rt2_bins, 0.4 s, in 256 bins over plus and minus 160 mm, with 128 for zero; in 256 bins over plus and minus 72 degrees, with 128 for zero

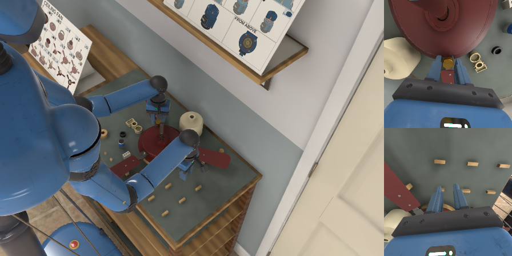R 510 -169 887, 0 0 -100, -97 -25 0, 28. L 590 105 896, 1 0 -100, -69 72 0, 33. Base. Camera -131 -797 2284, 45 44 -78, 75 -66 6

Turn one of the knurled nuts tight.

0 128 128 128 128 128 128 180 128 128 128 128 128 213 166 128 128 128
